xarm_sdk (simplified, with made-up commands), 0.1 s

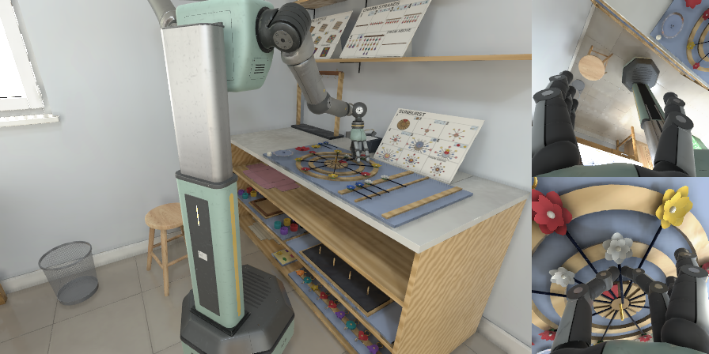R 595 -349 854, -10 -7 -99, -75 -65 12, 0, tips 0 -10 145, 23 82 144, 0 8 146, -23 79 145. L 411 331 1314, 0 0 -100, 0 -100 0, 126, tips 0 76 145, 23 -74 147, 0 -74 147, -23 -74 147. Base. Camera -786 -691 1308, 78 50 -38, 54 -84 -2
right.set_servo_cartesian([595.0, -349.3, 853.6, 173.2, 0.6, -49.3])
right.set_gripper_position(3)
right.move_thumb(0.0, -10.4, 144.6)
right.move_index(23.0, 81.6, 143.8)
right.move_middle(0.0, 7.7, 146.5)
right.move_ring(-23.0, 78.7, 145.1)
left.set_servo_cartesian([410.8, 331.4, 1314.2, 180.0, 0.1, 0.0])
left.set_gripper_position(850)
left.move_thumb(0.0, 75.7, 144.9)
left.move_index(23.0, -74.0, 146.6)
left.move_middle(0.0, -74.0, 146.6)
left.move_ring(-23.0, -74.0, 146.6)
base.move(0.0, 0.0, 0.0)

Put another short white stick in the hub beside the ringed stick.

right.set_servo_cartesian([596.0, -345.6, 850.6, 173.2, 0.6, -51.3])
right.set_gripper_position(0)
right.move_thumb(0.0, -4.7, 142.5)
right.move_index(23.0, 81.3, 144.0)
right.move_middle(0.0, -1.9, 142.1)
right.move_ring(-23.0, 78.3, 145.3)
left.set_servo_cartesian([410.4, 330.9, 1314.4, 180.1, 0.2, 0.0])
base.move(-0.1, -0.1, 0.0)
